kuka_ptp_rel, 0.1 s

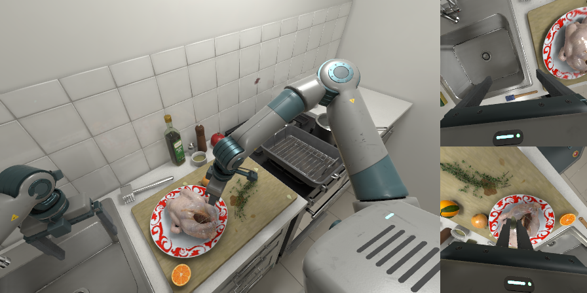R joints 125 20 -112 123 -79 59 59, 498 -5 162, 21 15 -97, -61 79 -1, 16. L joints 122 61 -104 109 -71 99 -134, 527 378 220, 0 0 -100, -3 -100 0, 126. Torso joints 698. Base. Camera 111 161 788, 66 -35 -67, -50 -86 -4

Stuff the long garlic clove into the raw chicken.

R: PTP_REL {A1 -0.08, A2 -2.34, A3 0.06, A4 -0.68, A5 -1.09, A6 -0.50, A7 3.71}
R: GRIP(12.5)
